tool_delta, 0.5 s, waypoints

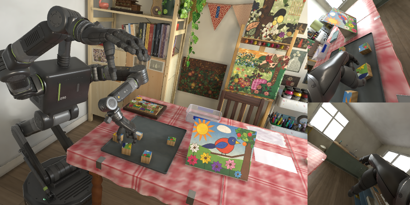R -47 151 543, 56 77 -31, 70 -64 -32, 96, tips 15 -12 123, 21 106 124, 4 106 125, -13 107 122, -28 104 102. L -59 637 893, 0 100 1, -100 0 -2, 34, tips 15 -13 124, 15 -80 126, 6 -44 74, -10 -40 66, -21 -39 59. Base. Camera 702, 5 41 91, 99 -12 0

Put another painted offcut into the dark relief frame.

R500500500t500500500i500500500m500500500r500500500l500500500 L499498500500500500499t500500500i500500500m500500499r500500500l500500500 B500500500
